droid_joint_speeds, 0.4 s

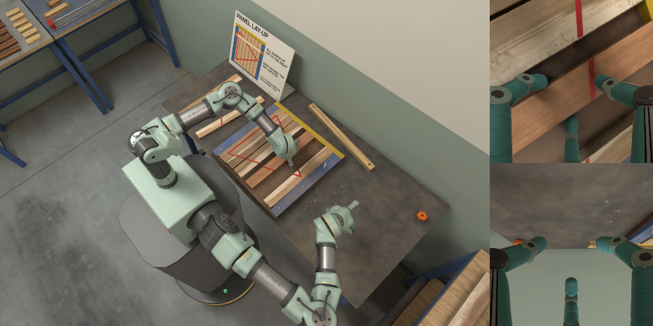R joints 37 85 -48 127 64 -63 11, 481 -420 988, 68 0 -73, 37 86 34, 67, tips 0 -42 147, 36 21 147, -36 21 147. L joints 95 -4 -120 84 100 -84 -61, 544 -36 895, 35 17 -92, 93 -1 36, 64, tips 0 40 146, 35 -21 147, -35 -20 146. Torso joints 405. Base. Camera -12 -516 2163, 26 40 -88, 75 -66 -8

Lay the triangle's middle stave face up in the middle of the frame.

[0.01, -0.01, 0.00, 0.01, 0.00, -0.02, 0.01, 0.52, 0.000, 0.000, 0.000, 0.000, 0.000, 0.000, 0.000, 0.000, 0.000, 0.04, 0.07, -0.05, 0.11, 0.01, -0.05, 0.03, 0.54, 0.000, 0.000, 0.000, 0.000, 0.000, 0.000, 0.001, 0.004, 0.000, 0.000, 0.000, 0.000, 0.000]
